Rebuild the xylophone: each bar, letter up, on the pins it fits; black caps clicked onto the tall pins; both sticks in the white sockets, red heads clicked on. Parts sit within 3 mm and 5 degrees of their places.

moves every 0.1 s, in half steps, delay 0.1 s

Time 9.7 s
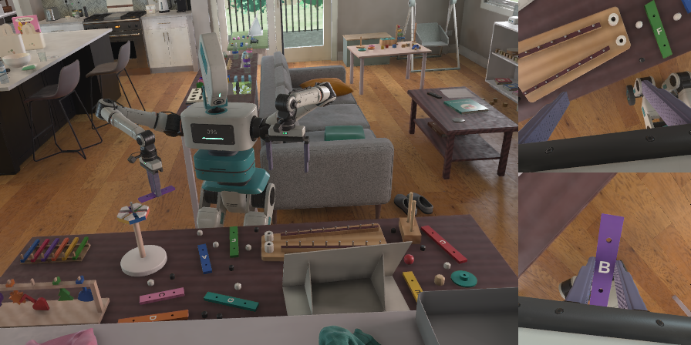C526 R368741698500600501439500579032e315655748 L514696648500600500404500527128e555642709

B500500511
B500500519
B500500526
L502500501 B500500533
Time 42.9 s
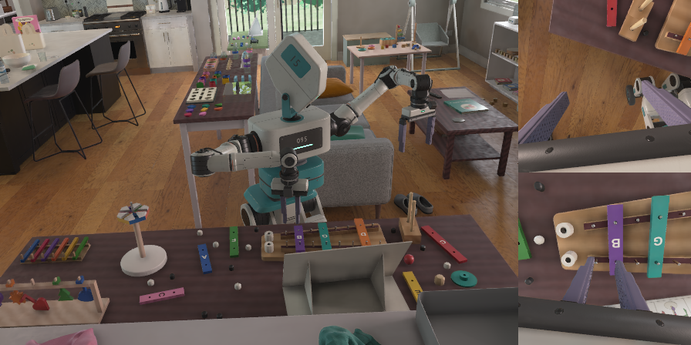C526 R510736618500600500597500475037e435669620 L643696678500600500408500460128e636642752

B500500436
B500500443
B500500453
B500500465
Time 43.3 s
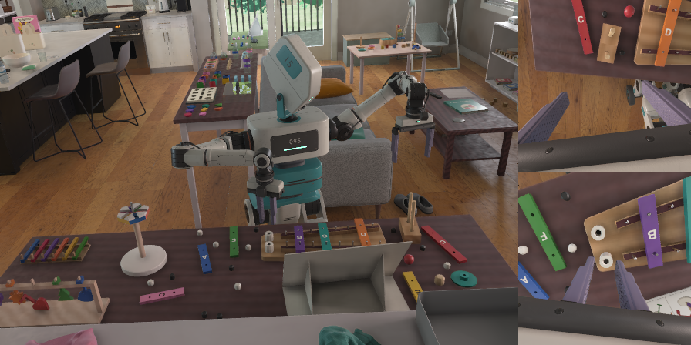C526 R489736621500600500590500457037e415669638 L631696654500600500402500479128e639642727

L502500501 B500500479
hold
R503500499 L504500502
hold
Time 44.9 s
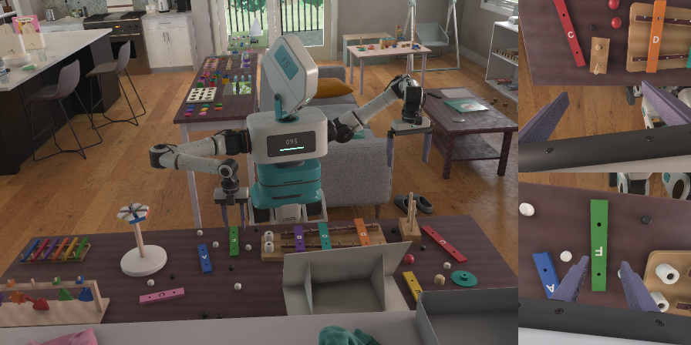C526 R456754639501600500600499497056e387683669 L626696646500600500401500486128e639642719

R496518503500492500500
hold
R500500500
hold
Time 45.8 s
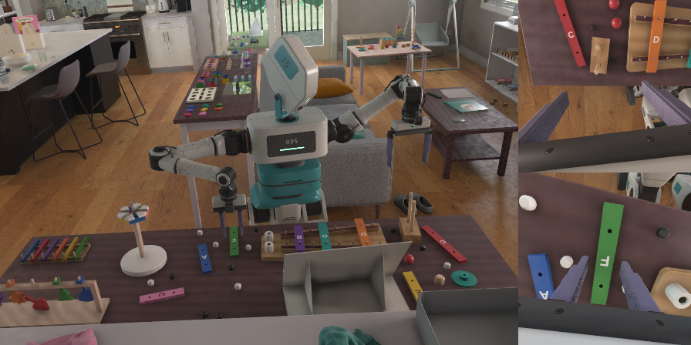C526 R454762640500600500600500507056e386685671 L626696646500600500401500486128e639642719

R500536500e506504494
R500524500e502498496
R500512500
hold
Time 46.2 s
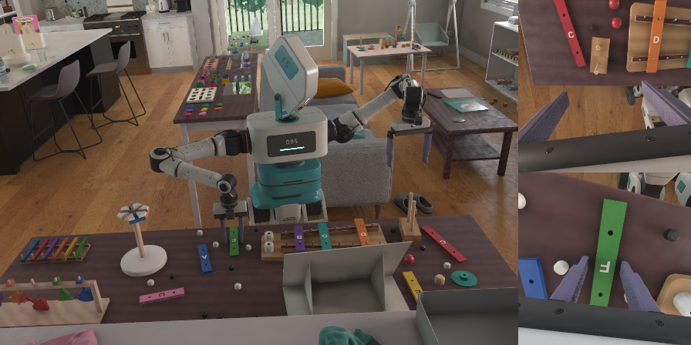C526 R454769640500600500600500506056e387686669 L626696646500600500401500486128e639642719

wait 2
R501498498500500500460
R501498498500500500460
R500500500500500500460
hold
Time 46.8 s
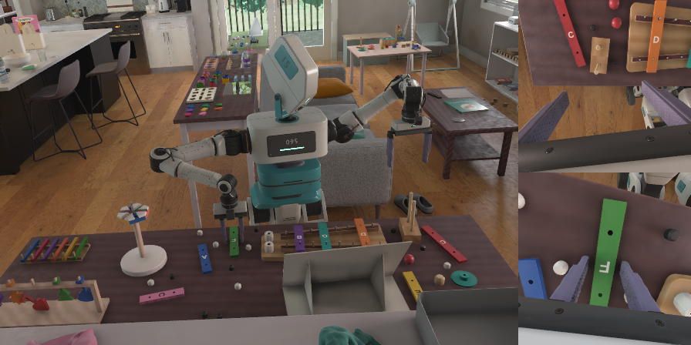C526 R454769640500600500600500506056e387686669 L626696646500600500401500486128e639642719

R500500500500500500466
hold
R500492500
R500476500
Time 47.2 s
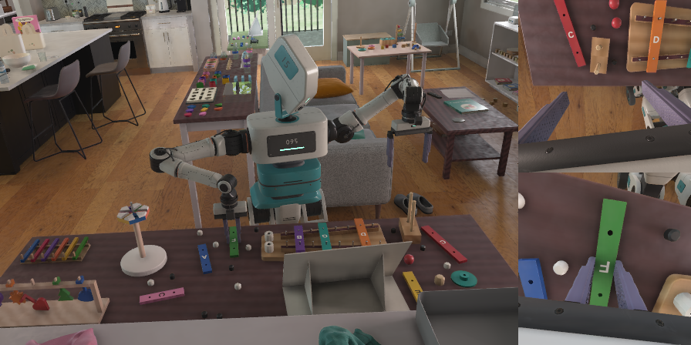C526 R454769640500600500600500506032e387686669 L626696646500600500401500486128e639642719

R507454499
R520432497500502500500
R543426491
R569434489500502500500
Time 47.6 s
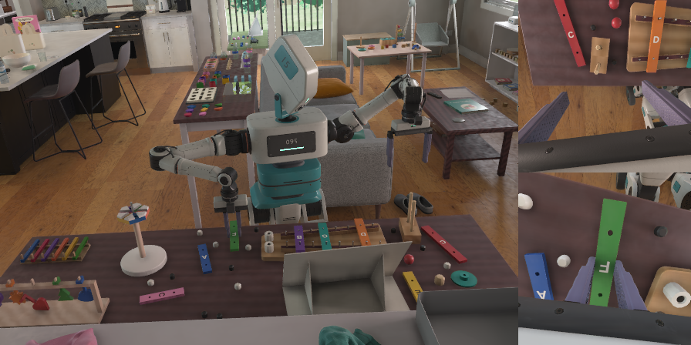C526 R456760639500600500600500506032e388684669 L626696646500600500401500486128e639642719

R587450485e563458416
R595466483500502500500
R600478483
R602486484501502498500
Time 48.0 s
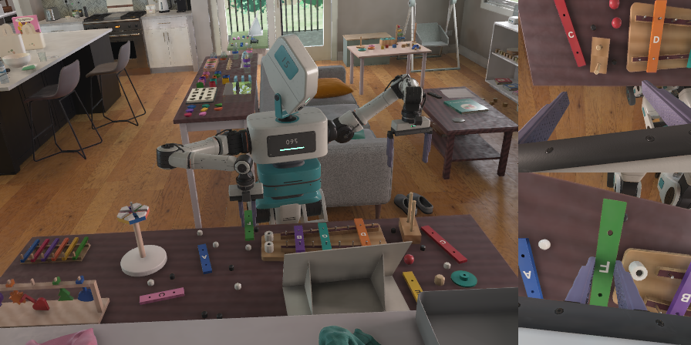C526 R474748636499600500600501504032e401675651 L626696646500600500401500486128e639642719

R603490482
R603490482e596480447
R603490482499502497500
R603490482
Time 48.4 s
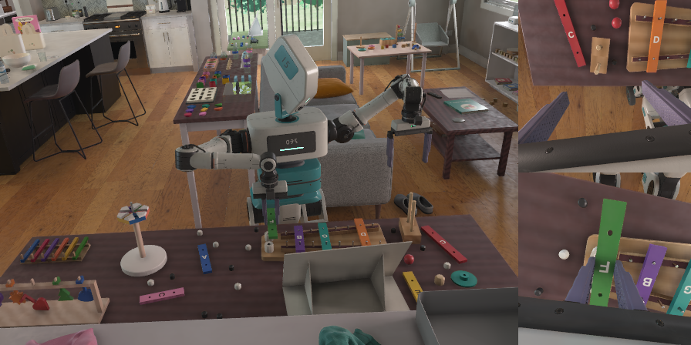C526 R497745633499600501600501503032e423671636 L626696646500600500401500486128e639642719

R603490482498502499500
R603490482
R603490482499502497500
R603490482499502497500
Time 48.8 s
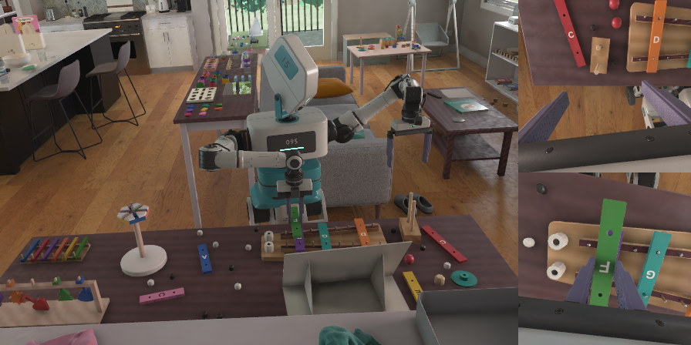C526 R520743629499600501600501501032e446669629 L626696646500600500401500486128e639642719

R601494481e597496502
R601500481498502499500
R596514481
R585532482498502499500
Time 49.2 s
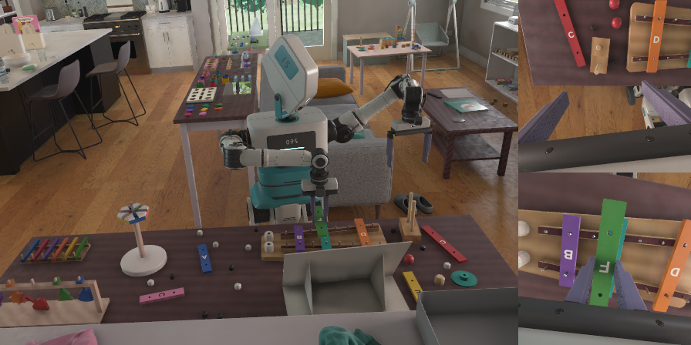C526 R543742625499600501600501500032e469670630 L626696646500600500401500486128e639642719

R559542486
R530540491
R510528494
R502512496
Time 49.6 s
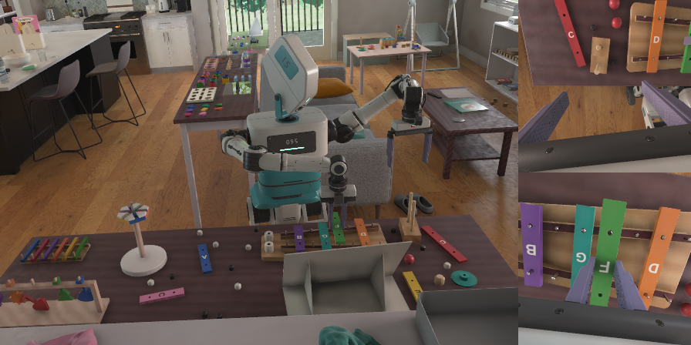C526 R557750623499600501600501499032e483676632 L626696646500600500401500486128e639642719

hold
hold
R498510499501502498500
R499520497
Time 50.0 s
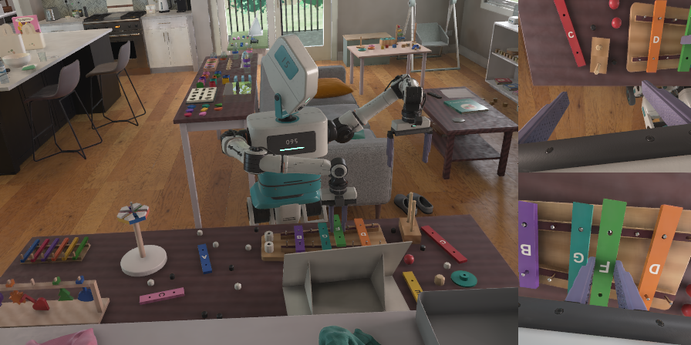C526 R557751623500600500600500499032e483676632 L626696646500600500401500486128e639642719

R499524497
R498526499
R500526500
R500522500
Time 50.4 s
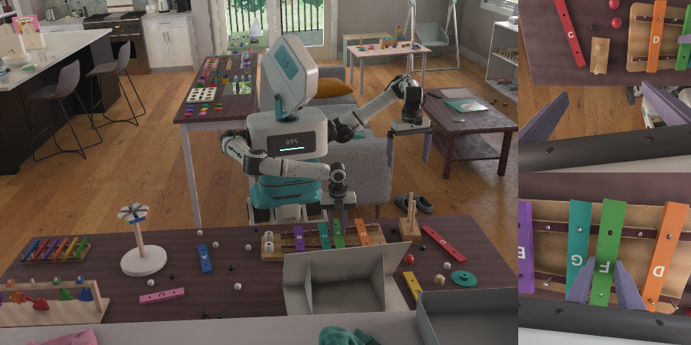C526 R557756622500600501600500498032e483679632 L626696646500600500401500486128e639642719

R500512500
hold
hold
R500504500502500501510
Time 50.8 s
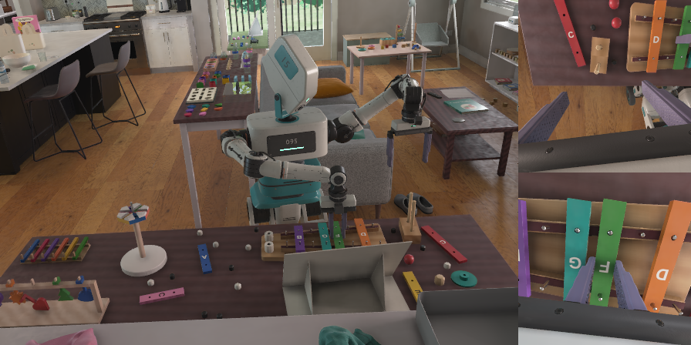C526 R557759622500600501600500498032e483681632 L626696646500600500401500486128e639642719

R500504500502500501504
hold
hold
R499500502
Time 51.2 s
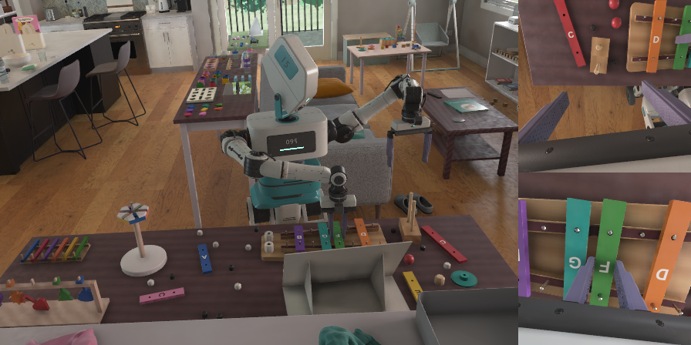C526 R557759622500600501600500498042e483681632 L626696646500600500401500486128e639642719

R499484502
R498468499
R491446500
R476432503
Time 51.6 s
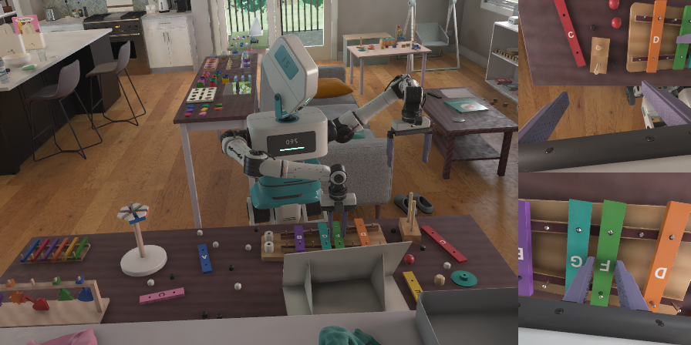C526 R557756622500600501600500498036e483679632 L626696646500600500401500486128e639642719

R447438506
R420454509500500500500
R407468509
R402476509e403476495
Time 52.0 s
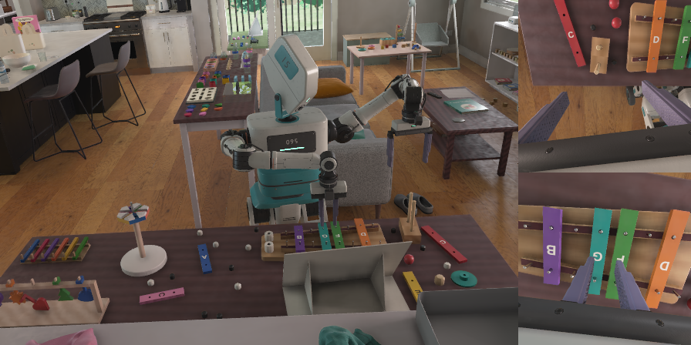C526 R546743623500600501600500498036e471671630 L626696646500600500401500486128e639642719

R401482511499500502500
R401484511
R406486511
R414488508
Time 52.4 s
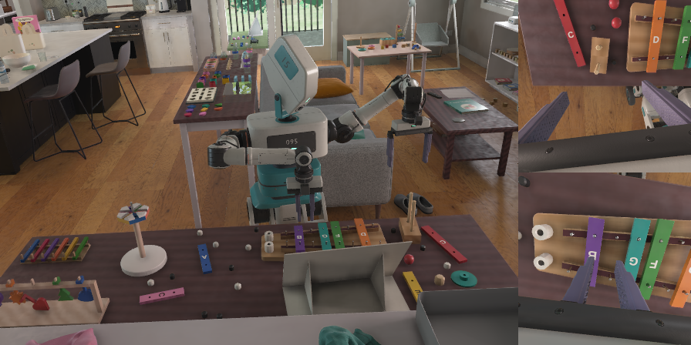C526 R524738626501600499600499498036e449667630 L626696646500600500401500486128e639642719

R435492506
R459494505
R480498503
R495500502
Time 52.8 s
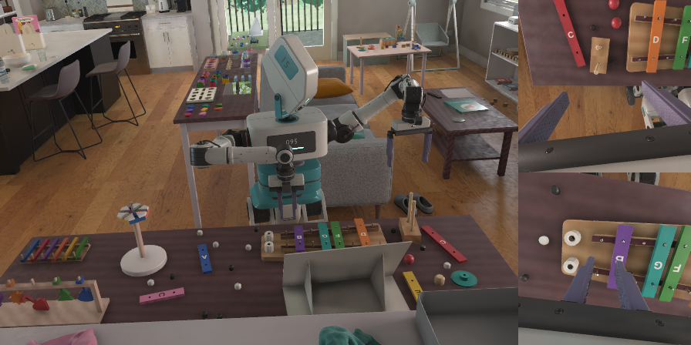C526 R510736627501600500600499498036e434667633 L626696646500600500401500486128e639642719

hold
hold
hold
L502500501
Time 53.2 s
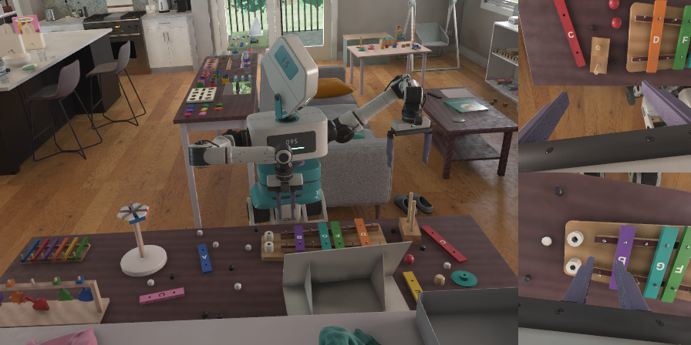C526 R509736627500600500600500498036e434667633 L626696646500600500401500486128e639642719

L508500502500498500500
L517500502497494501500
L526500503496492503500e505506516
L535500507495492504500e505506521
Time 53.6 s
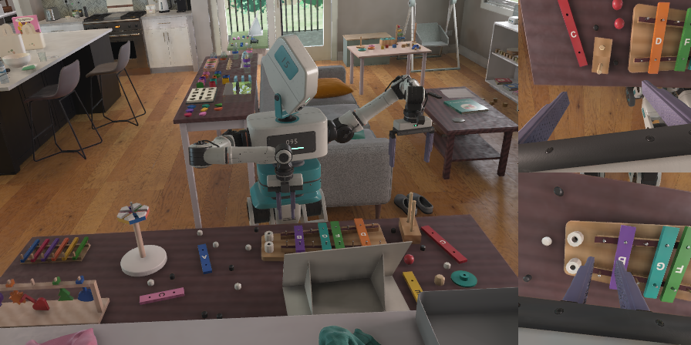C526 R509736627500600500600500498036e434667633 L629696646499600499401499483128e640643719

L541500508494490503500e507512524
L549504510494488503500e510518528
L556508514493486505500e512520529
L559512518493484505500e513524532
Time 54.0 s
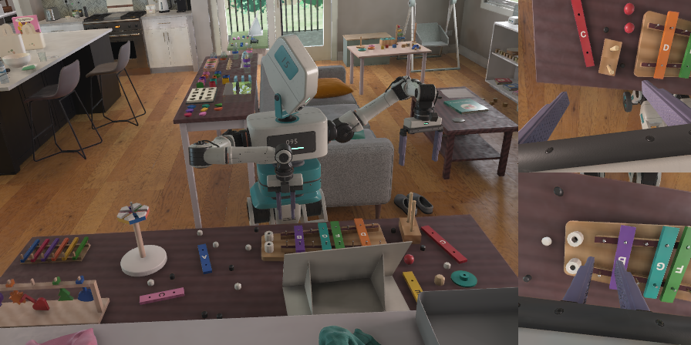C526 R509736627500600500600500498036e434667633 L639696648496600494403495475128e641646725

L562516520494484508500e513528532
L564522521494484508500e513534530
L566532522494484508500e513538530
L563540522493484510500e514542528
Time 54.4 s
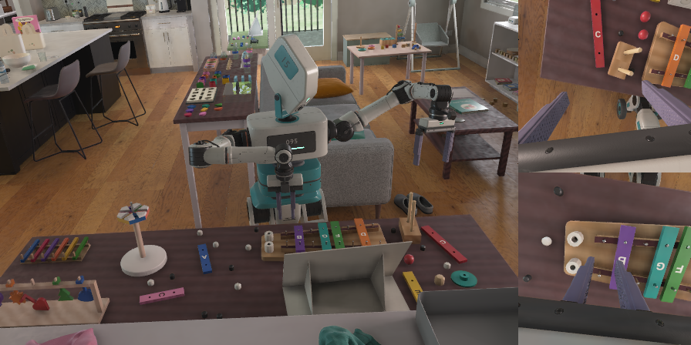C526 R509736627500600500600500498036e434667633 L653701653491599487408487464128e645653732

L558546522494484511500
L555554520496486512500
L551564516496490512500e515554510
L542570511497492510500e514552503
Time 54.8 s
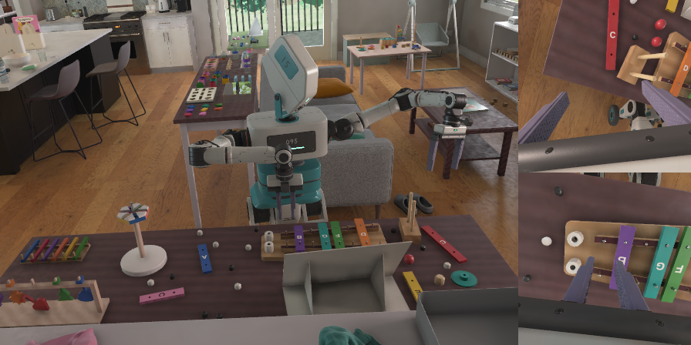C526 R509736627500600500600500498036e434667633 L665712658483597481414476455128e648663737

L533574506500494509500e513552498
L527576501502496510500e512554490
L520576493502498508500e511552483
L514576487503502506500e510548478
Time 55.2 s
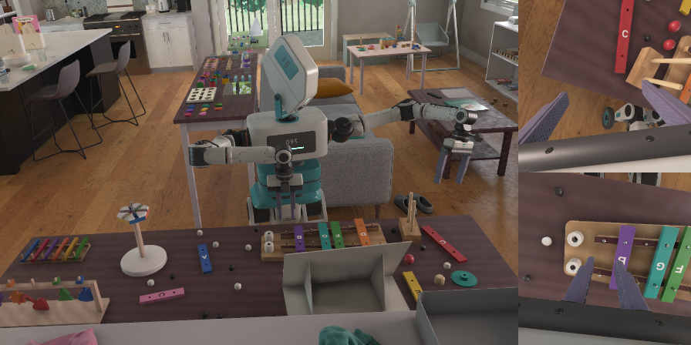C526 R509736627500600500600500498036e434667633 L673728658476595479418468452128e651675737

L508572481503504504500e511540472
L503566477504506502500e509532466
L503558474505508498500
L503552472506510497500
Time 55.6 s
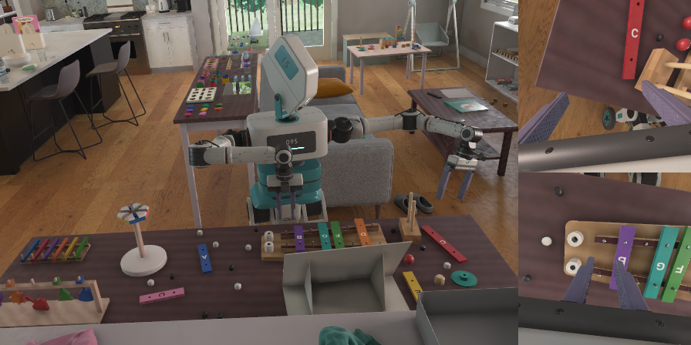C526 R509736627500600500600500498036e434667633 L674744654472594482417467454128e653685730

L504544471506510494500e502520458
Re499496502 L507534470505512491500e500504457
L511524472506512489500e499496459
Re499498502 L516514470505512487500e498492453
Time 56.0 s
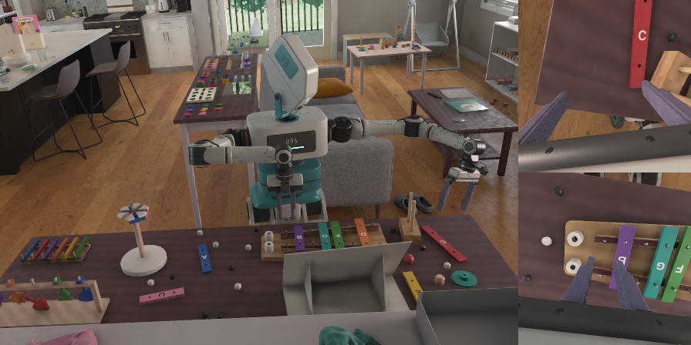C526 R509736627500600500600500498036e434667633 L675753648475596488413472460128e654689721

L517508473507510488500e499490459
Re502500501 L520502479505510487500e497488464
L521496482506510485500e494486469
L525490484504508484500e495482472
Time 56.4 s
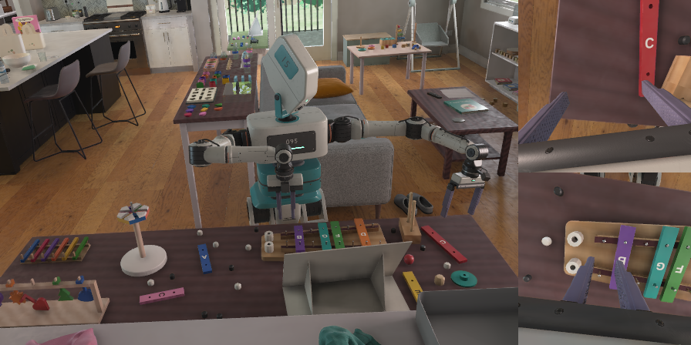C526 R509736627500600500600500498036e434666633 L679754642484599495407483467128e653687711

L524488485503506486500e496482478
L524486488503504486500e496484482
L521486491504504488500e495486484
L519486494503504490500e497486485
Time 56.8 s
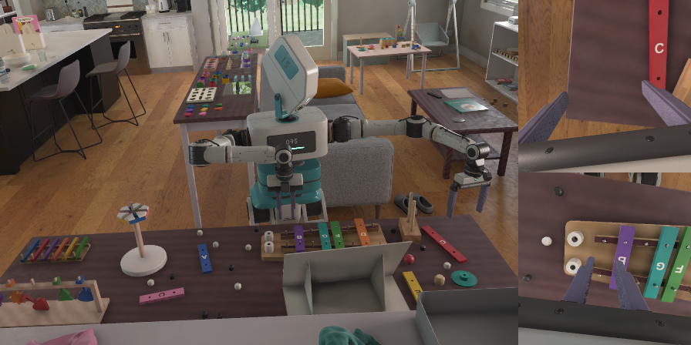C526 R509736627500600500600500498036e434666633 L685751639494600498405494471128e652683706

L516488495502504492500e497488489
L511490497501502494500
L507494499
L503496499
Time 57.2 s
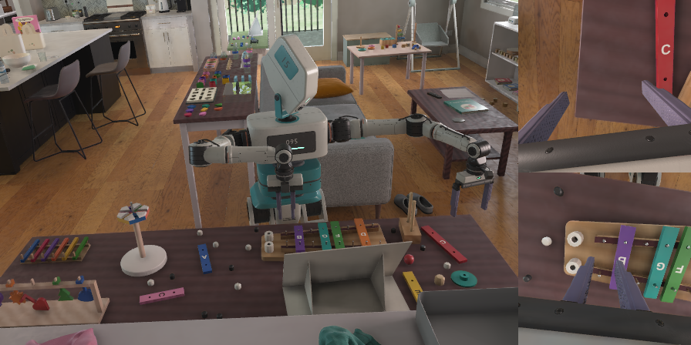C526 R509736627500600500600500498036e434666633 L688749638500600500404500473128e651680704

hold
hold
L487502491500500500460
L470502479500500500460
